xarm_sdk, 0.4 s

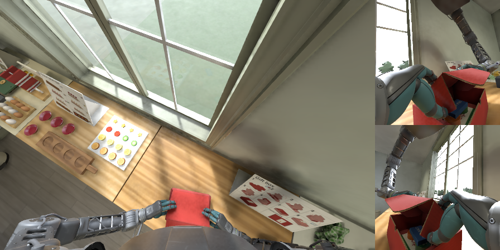R -8 -106 123, 24 76 -61, 73 27 63, 61, tips 15 9 124, 24 84 125, 6 84 125, -10 40 66. L 29 95 120, -2 -79 -62, -59 51 -62, 61, tips 15 -9 124, 24 -85 125, 6 -85 125, -10 -40 66. Base. Head 0 69. Camera 216 0 964, 36 0 -93, 0 -100 0
right.set_servo_cartesian([-8.0, -106.4, 123.2, 134.0, -29.2, 137.0])
right.set_gripper_position(539)
right.move_thumb(14.7, 8.5, 124.1)
right.move_index(24.1, 84.5, 125.4)
right.move_middle(6.1, 84.4, 125.4)
right.move_ring(-9.9, 40.4, 65.7)
left.set_servo_cartesian([29.4, 95.2, 120.4, -134.7, -28.5, -156.4])
left.set_gripper_position(542)
left.move_thumb(15.0, -8.5, 124.3)
left.move_index(24.3, -84.7, 125.3)
left.move_middle(6.3, -84.7, 125.4)
left.move_ring(-9.9, -40.4, 65.6)
base.move(0.0, 0.0, 0.0)
head.move(0.0, 68.7)

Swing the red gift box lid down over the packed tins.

right.set_servo_cartesian([-20.5, -125.2, 145.9, 136.6, -27.1, 135.3])
right.set_gripper_position(850)
right.move_thumb(16.7, -16.8, 120.9)
right.move_index(23.4, 104.1, 125.4)
right.move_middle(6.1, 103.8, 125.5)
right.move_ring(-9.9, 40.4, 65.8)
left.set_servo_cartesian([28.9, 98.1, 125.5, -141.5, -24.3, -157.1])
left.set_gripper_position(513)
left.move_thumb(16.0, -10.5, 124.3)
left.move_index(23.2, -81.9, 125.3)
left.move_middle(5.9, -84.6, 125.2)
left.move_ring(-9.9, -40.4, 65.7)
base.move(0.1, 0.0, 0.0)
head.move(0.0, 68.6)
